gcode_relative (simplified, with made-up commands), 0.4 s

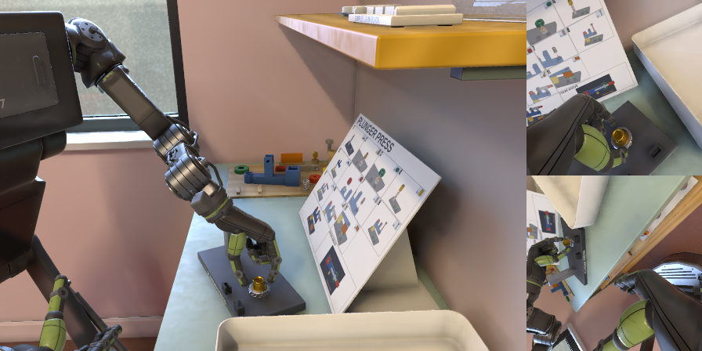R 402 -178 102, -37 91 17, 34 31 -89, 96, tips 15 -12 123, 21 106 124, 4 106 125, -13 107 122, -28 104 102. L 564 55 49, 15 -18 -97, -82 -58 -2, 19, tips 15 -23 124, 15 -71 125, 6 -44 73, -10 -41 64, -22 -40 58. Base. Camera 859 -511 504, -41 83 -37, 90 43 -3

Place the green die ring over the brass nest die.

T2 G91 G1 X0.4 Y-0.2 Z0.1 A0.0 B0.0 C0.0 S19.6
T2 M100 (ring) 0.0 1.0 1.8
T2 M100 (little) 0.6 1.0 1.3
